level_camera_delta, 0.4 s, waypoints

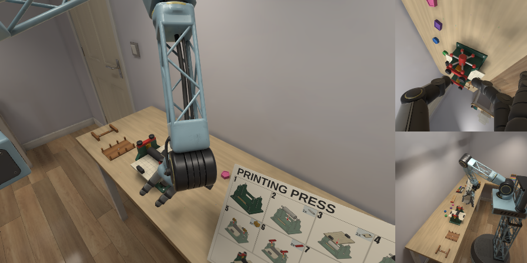R -92 465 484, -26 65 71, -60 47 -65, 46, tips 0 -36 176, 30 124 157, 0 34 178, -30 124 157. Base. Camera 640, -2 56 83, 100 3 0

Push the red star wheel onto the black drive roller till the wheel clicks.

R450410490500499501524t500488500i500500500m500512500r500500500 B500500500
